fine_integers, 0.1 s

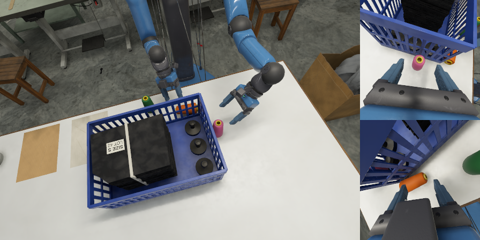R 519 -163 99, 52 10 -85, -43 -83 -36, 70. L 717 39 177, 9 -64 -77, -99 -13 0, 80. Camera 1057 -165 885, -46 0 -89, 23 97 -12
51949,-16267,9881,-26903,7760,-7141,7000,71664,3884,17698,19488,-17086,7133,8000

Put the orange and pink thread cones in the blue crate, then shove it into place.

52191,-16157,9835,-25634,9264,-6481,7000,71658,3885,17690,19489,-17086,7133,8000
